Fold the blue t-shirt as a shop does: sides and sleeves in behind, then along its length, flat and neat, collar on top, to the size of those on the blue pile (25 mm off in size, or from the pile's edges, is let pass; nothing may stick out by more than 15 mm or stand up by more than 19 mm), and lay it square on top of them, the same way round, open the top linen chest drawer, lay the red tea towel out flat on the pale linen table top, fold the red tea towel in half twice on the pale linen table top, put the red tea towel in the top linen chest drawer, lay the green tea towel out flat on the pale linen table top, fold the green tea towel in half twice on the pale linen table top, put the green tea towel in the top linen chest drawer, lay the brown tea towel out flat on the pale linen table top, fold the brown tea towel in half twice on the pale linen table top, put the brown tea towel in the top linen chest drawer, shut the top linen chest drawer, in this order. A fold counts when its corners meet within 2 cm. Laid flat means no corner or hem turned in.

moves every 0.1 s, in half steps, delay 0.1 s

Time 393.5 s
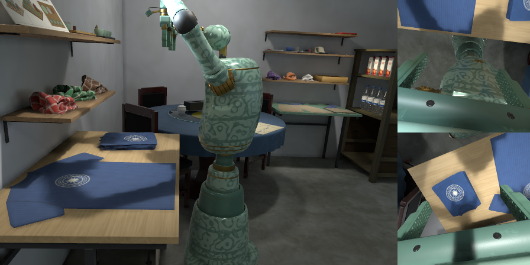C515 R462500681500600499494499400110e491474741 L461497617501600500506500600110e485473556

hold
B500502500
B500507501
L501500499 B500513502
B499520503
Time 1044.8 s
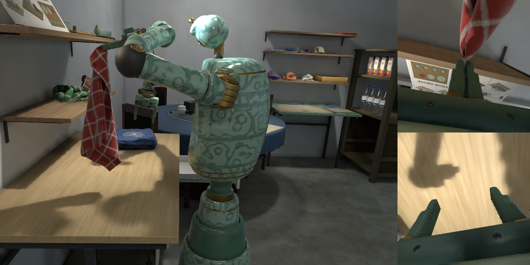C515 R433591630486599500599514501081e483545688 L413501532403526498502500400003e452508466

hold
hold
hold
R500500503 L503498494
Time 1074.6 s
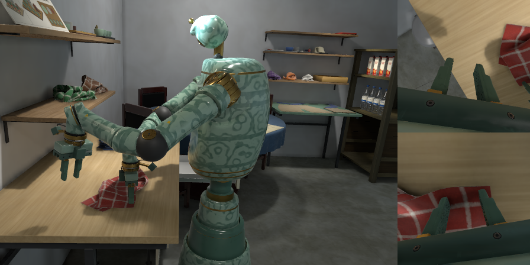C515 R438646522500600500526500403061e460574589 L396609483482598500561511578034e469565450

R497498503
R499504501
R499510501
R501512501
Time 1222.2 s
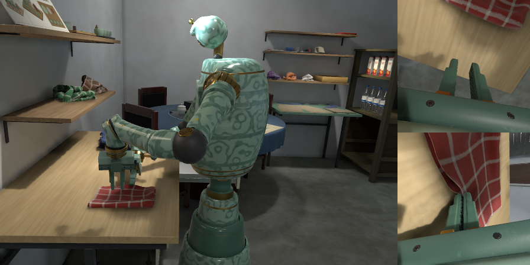C515 R434645550502560420501420440002e487601641 L436616484497599514598500520020e496559434

R501498499501500501500
hold
hold
R500494500503500500500
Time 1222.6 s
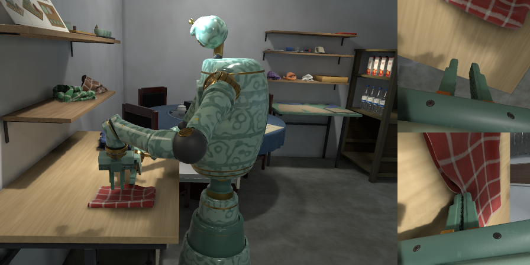C515 R434645550502560420501420440002e487601641 L436616484497599514598500520020e496559434

R500488500
R500486500506500500500
R501486499
R501486499506500500500
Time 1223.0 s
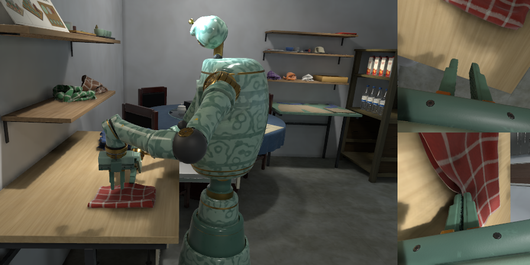C515 R434642550501563422501422437002e486600641 L436616484497599514598500520020e496559434

R500488500
R500492500
hold
hold
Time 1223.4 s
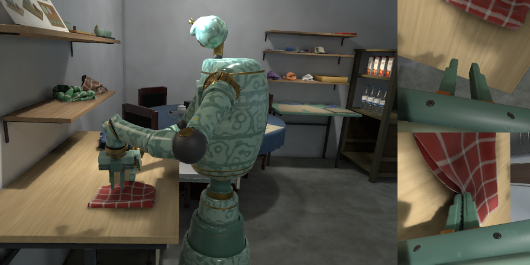C515 R434641550502564423501423436002e485600642 L436616484497599514598500520020e496559434

hold
R501498496503500500500
R503496491506500500500
R503496489507500501500
R501498487507500501500
R500496489506500500500
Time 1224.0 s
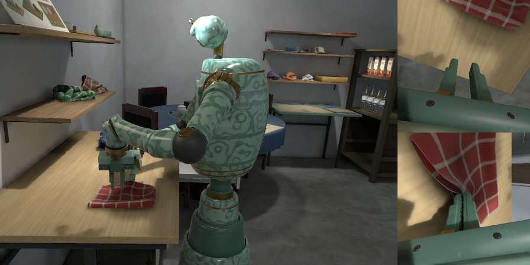C515 R434641548501567426501426433002e484600640 L436616484497599514598500520020e496559434

R501496490506500500500
R503496489506498500500
R503498489506500500500
R501498490506500500500
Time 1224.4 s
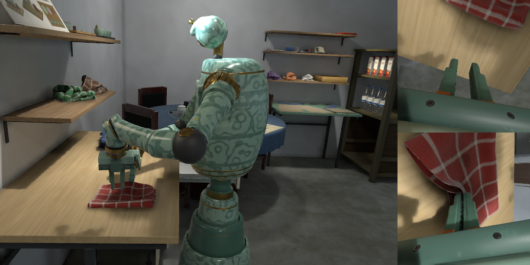C515 R434640545502570429502429430002e482599638 L436616484497599513598500520020e496559434

R501496490506500500500
hold
hold
hold
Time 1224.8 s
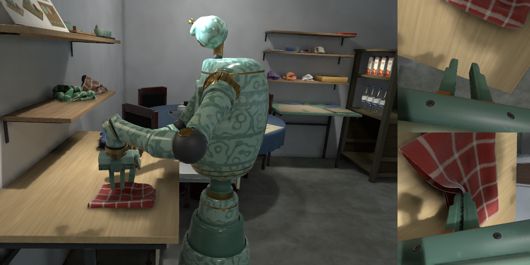C515 R435640544502572431501431428002e481599637 L436616484497599514598500520020e496559434

hold
R501500499
hold
hold
R501500501
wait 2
R500496500 L497500497500502500500
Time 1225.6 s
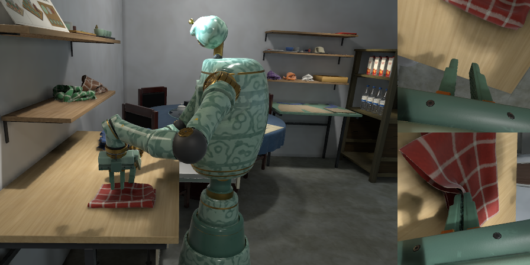C515 R435640544502572431501431428002e481599637 L436616484497599514598500520020e496559434

R500484500494500500500 L480504484503510500500
R500470497489500500500 L460508470506518500500
R500462497486500500500 L451510462506522500500
R498456496486500500500e506502506 L449510460506524500500
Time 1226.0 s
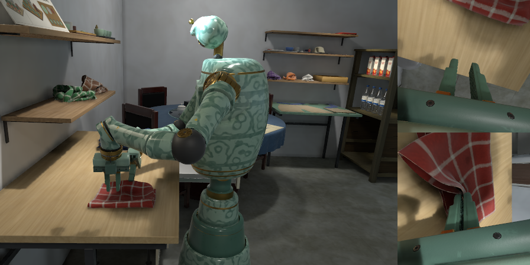C515 R435636543501568427501427432002e481599638 L430617480499599516599499511020e493561436

R500454492 L451510459504524501500
R502450483 L451510462504524501500
R502446472 L449510460504524501500
R502446463499498499500 L449512460504522501500
